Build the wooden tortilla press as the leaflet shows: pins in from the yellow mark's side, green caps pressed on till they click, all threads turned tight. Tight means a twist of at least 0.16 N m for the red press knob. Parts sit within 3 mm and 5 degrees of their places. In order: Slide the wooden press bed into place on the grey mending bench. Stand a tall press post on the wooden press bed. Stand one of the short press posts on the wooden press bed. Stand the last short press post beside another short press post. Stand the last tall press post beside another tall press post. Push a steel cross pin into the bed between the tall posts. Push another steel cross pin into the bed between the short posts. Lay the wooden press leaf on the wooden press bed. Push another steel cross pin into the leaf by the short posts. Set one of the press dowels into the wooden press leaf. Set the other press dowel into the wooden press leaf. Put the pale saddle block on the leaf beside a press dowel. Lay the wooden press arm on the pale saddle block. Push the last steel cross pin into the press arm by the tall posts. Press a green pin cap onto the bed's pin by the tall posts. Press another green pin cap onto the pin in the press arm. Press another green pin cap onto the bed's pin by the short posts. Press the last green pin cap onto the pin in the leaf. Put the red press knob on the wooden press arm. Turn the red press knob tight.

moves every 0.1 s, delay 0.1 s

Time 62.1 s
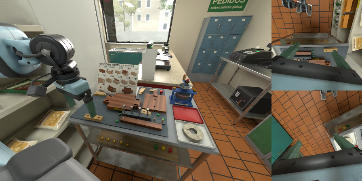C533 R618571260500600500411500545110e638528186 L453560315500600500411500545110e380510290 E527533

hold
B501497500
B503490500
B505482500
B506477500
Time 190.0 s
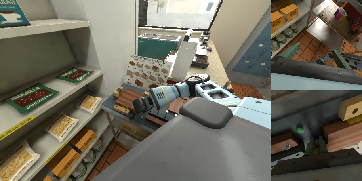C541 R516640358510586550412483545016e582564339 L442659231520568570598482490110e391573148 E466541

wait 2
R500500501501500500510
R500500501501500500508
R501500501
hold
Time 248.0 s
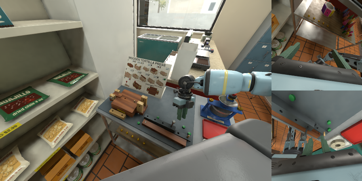C541 R576617320502590455597510524026e631540297 L445659250541568561590482461110e371573187 E483541

R521529476495516491500
R510522487497509495500
R504516494
hold
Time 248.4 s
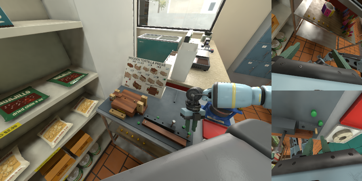C541 R584628311501586449600500502026e634544293 L445659250541568561590482461110e371573186 E483541

R500502500
hold
hold
hold
R499504499
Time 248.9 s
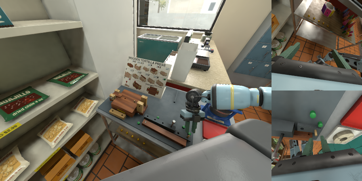C541 R584629311501586449600500503026e634544293 L445659250541568561590482461110e371573186 E483541

R499509498
R499514497501500500500
R499516496
R499515496
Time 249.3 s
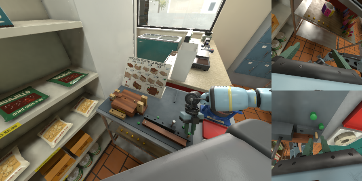C541 R584634309501587450600500503026e633545294 L445659250541568561590482461110e371573186 E483541

R500511497
R500506498
hold
hold
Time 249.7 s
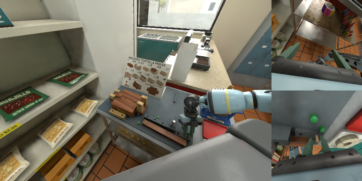C541 R584637308502587450600500503026e632546295 L445659250541568561590482461110e371573186 E483541

R500500500500500500474
hold
hold
hold
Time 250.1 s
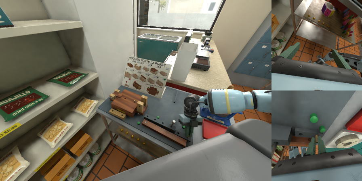C541 R584637308502587450600500503008e632546295 L445659250541568561590482461110e371573186 E483541

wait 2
R500497500
R500493500
R500488500
R499483501500499500500
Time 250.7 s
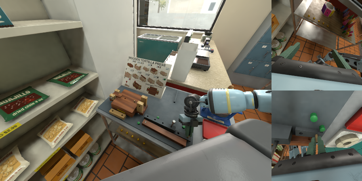C541 R584635308502587450600500503008e633546294 L445659250541568561590482461110e371573186 E483541

R496479506502495502500
R491477511504490505500
R484476519506482509500
R478476527508475511500
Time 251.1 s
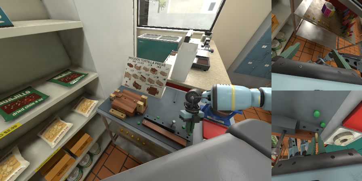C541 R581626312502589455599505514008e633543294 L445659250541568561590482461110e371573186 E483541

R473478531509471512500
R471481530510470512500
R469484528510468511500
R469488526510468510500e480491519
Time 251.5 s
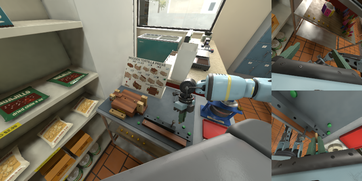C541 R569616325503595469580517557008e627540301 L445659250541568561590482461110e371573186 E483541

R468490525510468509500
R467490524511467507500
R467493523511466506500
R468495523511466505500
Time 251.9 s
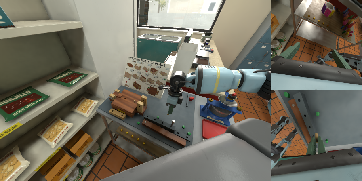C541 R554612336503599485540512591008e617537310 L445660250541568561590481461110e371573186 E483541

R470496522510467503500
R469496521510466501500e476494515
R468497521511466500500e474493515
R466497523511466499500e471495515
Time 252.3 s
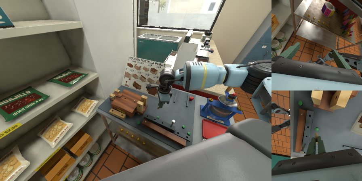C541 R540610346502600502488498599008e606535317 L445660250541568561590482461110e371573186 E483541

R463497525510467497500e468496515
R458496528511467496500e462496515
R455498528511467495500e458498514
R453499527511467493500
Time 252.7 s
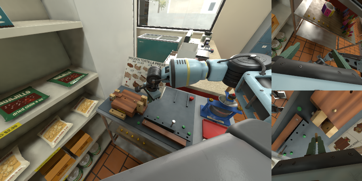C541 R523609357502598519441486580008e590534323 L445659250541568561590482461110e371573186 E483541

R452505525511468492500
R452509523511468491500
R452511523511469490500
R455513522511470489500
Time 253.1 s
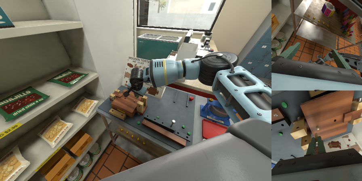C541 R502611368501593536409486539008e568536327 L445660250541568561590481461110e371573186 E483541

R460515521510473489500
R467515519509477490500
R479514512506485493500
R490511506503493497500
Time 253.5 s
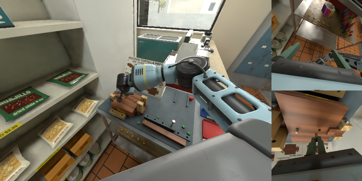C541 R485617377499588548400499501008e552541326 L445660250541568561590481461110e371573186 E483541

R498506503501497499500
hold
hold
hold
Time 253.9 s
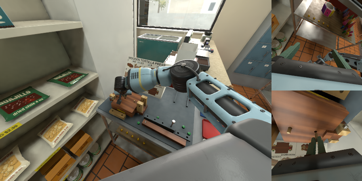C541 R484620378499587550400501496008e551542325 L445660250541568561590482461110e371573186 E483541

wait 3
R500501500
R500501499
R499503499
R500505499
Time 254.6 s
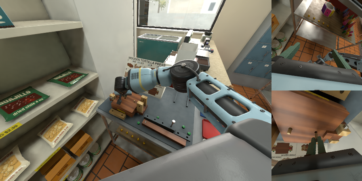C541 R484620378499587550400501497008e551543325 L445660250541568561590482461110e371573186 E483541

R500507499
R500506500
hold
hold
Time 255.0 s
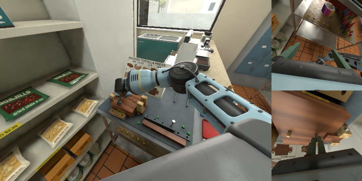C541 R484622378499587550400501497008e551544325 L445660250541568561590482461110e371573187 E483541

R500506500
R500510500501500500510
R500510500500500500507
hold
hold
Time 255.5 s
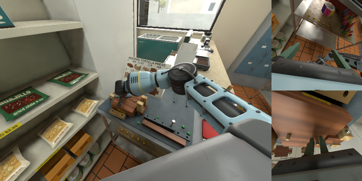C541 R484625377499587550400501496015e550546325 L445660250541568561590481461110e371573186 E483541

hold
R501497500
R500494500
R500489500498500500500
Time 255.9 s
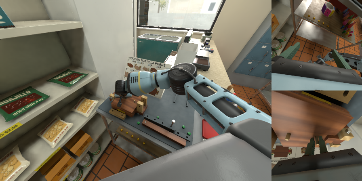C541 R484624377499587550400500496015e551545325 L445660250541568561590482461110e371573186 E483541

R500487500495500500500
R500489502487500499500
R500495501480500499500
R500499500479500500500
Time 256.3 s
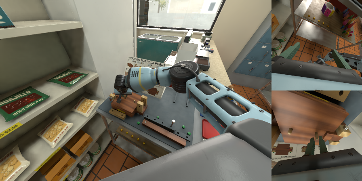C541 R484619378500593537400501497015e549545325 L445660250541568561590482461110e371573187 E483541

R500500500480500500500
R499500500481500499500
R499500500485500499500
R499500500489500500485
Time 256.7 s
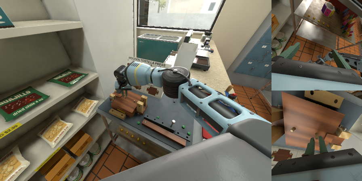C541 R483619378500600508400500497015e537550321 L445660250541568561590482461110e371573186 E483541

R501500500494500500500
hold
hold
R500501501500500500500
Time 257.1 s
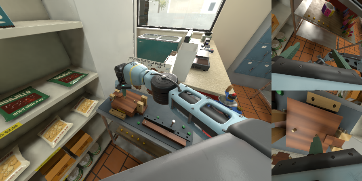C541 R484619378500600500400500497000e532552319 L445660250541568561590482461110e371573186 E483541

R500504501
R500507500
R500508500
R500510500
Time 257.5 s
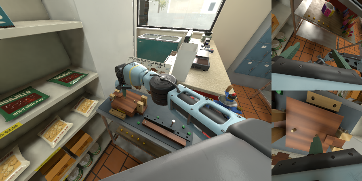C541 R484620378500600501400500497000e531553318 L445660250541568561590482461110e371573187 E483541

R500511500
hold
hold
R500512499
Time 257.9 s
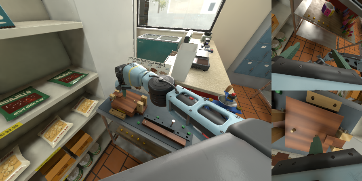C541 R483621378500600501400500497000e530553318 L445660250541568561590481461110e371574187 E483541

R501515499
R501519499
R501519499
R501516499
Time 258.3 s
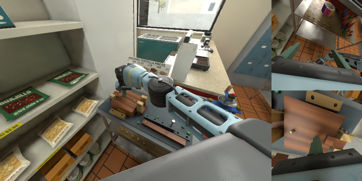C541 R483623378500600501400500497000e529555318 L445660250541568561590481461110e371574187 E483541

hold
hold
R501506499
R500496498
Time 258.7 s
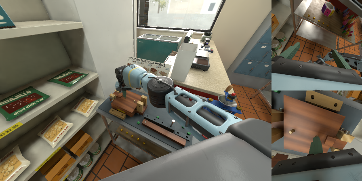C541 R483622378500600501400500497000e530554318 L445660250541568561590481461110e371573187 E483541

R498480494
R495463490
R491452482
R488453476
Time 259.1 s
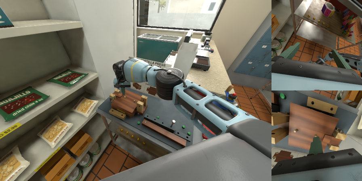C541 R481609373500600501400500497000e538545322 L445659250541568561590482461110e371573186 E483541

R490462480
R493476486
R497489493
hold
